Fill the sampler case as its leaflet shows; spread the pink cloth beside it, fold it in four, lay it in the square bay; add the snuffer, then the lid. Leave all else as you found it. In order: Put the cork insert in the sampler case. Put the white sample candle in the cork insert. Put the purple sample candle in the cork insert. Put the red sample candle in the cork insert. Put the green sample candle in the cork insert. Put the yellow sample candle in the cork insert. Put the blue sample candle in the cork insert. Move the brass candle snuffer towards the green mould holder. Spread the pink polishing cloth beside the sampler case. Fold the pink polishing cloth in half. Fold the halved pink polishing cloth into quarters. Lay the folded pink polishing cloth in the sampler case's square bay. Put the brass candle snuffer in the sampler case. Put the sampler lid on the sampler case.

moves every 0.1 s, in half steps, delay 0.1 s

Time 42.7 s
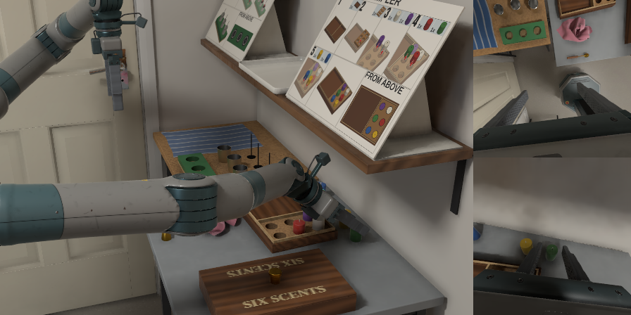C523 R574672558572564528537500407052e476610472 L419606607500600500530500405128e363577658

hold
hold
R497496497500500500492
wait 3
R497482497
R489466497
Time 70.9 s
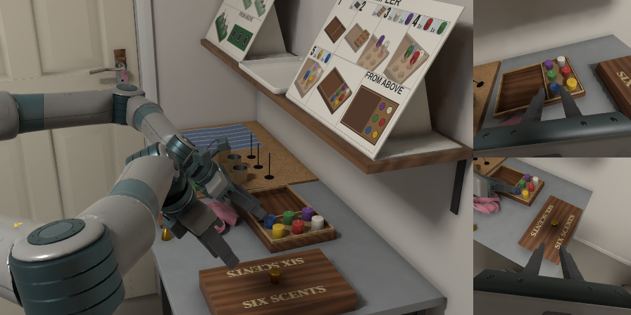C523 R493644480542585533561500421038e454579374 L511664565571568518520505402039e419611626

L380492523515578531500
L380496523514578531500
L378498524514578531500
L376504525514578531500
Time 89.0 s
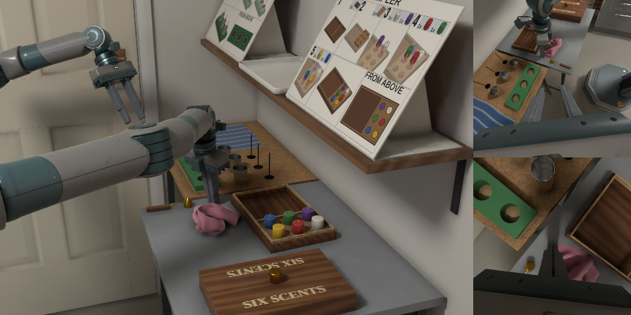C523 R482681606511598513575500434002e453602515 L424631643542582461432500426040e313598661

R502396464503526491500
R505382440506546486500
R506380421507560481500e536384433 L500498494
R507380410509570481500 L509498481497502497500
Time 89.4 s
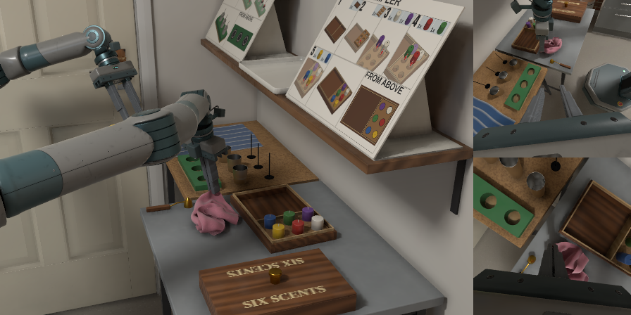C523 R483667602517598513567498426002e457591509 L424631643542582461432500426040e313598661

R507380404508574479500 L518498463494506493500
R508382402508574479500 L535496435488510489500
R508382402508576479500 L550494410483514486500
R510382401506576477500 L563494389478516484500
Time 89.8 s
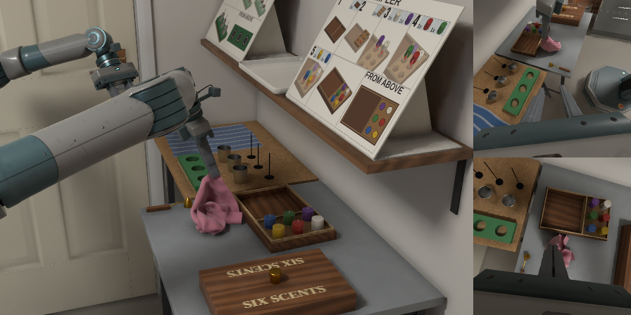C523 R484651590531595509538496408002e461572497 L425631640543580459431500427040e314597661

R509380399504576478500 L568494379475516480500
R509380397499576477500 L570494377473516479500
R509378397495578476500 L570492377473516479500e562494506
R509378397491578478500 L570492377473518479500e569496507
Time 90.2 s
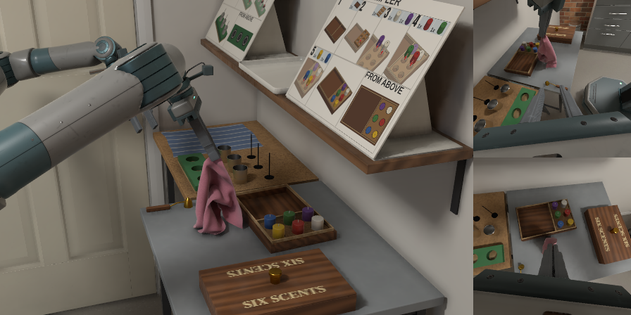C523 R486630572545589495493498400002e459556491 L437631621546569444424498435040e322597662

R509376397487580479500 L569492375473518479500e579498506
R509376397485580479500e445446525 L569494375473518479500e585502504
R507376398484580480500e434442532 L569492375473518481500
R505374398483580478500e433446535 L568490377473516481500
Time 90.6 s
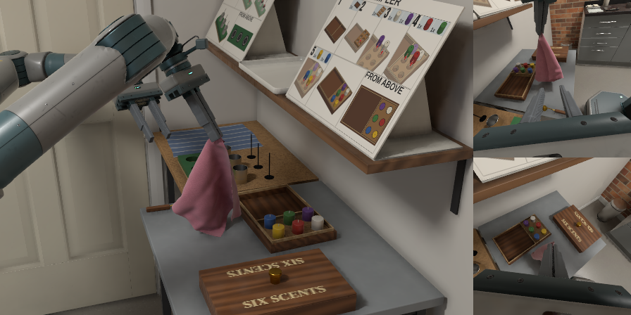C523 R488611556548583471452497413002e452545491 L448630602546555430418497443040e333596664

R502378401483576478500e430450538 L565490382475516480500
R500392415486566481500e444466536 L556492400478512482500
R498414432489554484500e459482531 L543494420483510486500
R499442456493536490500e478498523 L527496450489506491500
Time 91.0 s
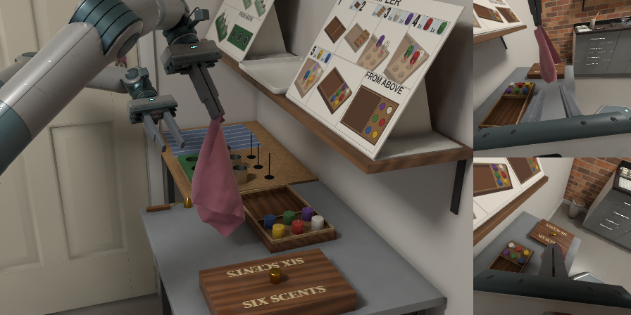C523 R489592541539574445420498440002e441535495 L459629583544540420413499451040e348598663

R499468475e489504518 L514496471e526524496
Le510520499
R498494492
hold
